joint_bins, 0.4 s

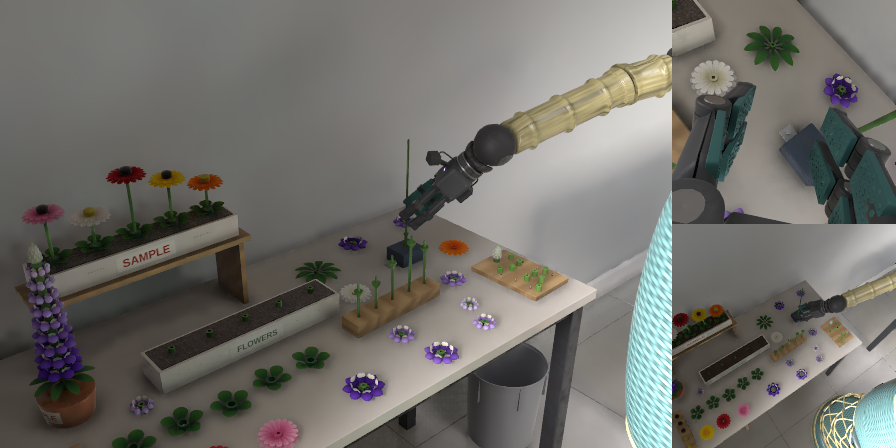R joints 110 30 71 116 66 43 56, 730 117 161, 49 50 -71, 72 -70 0, 56. Torso joints 494. Camera -431 1015 863, 77 -46 -45, -52 -85 -2

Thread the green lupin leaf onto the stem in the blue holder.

113 95 128 91 123 123 130 127 129
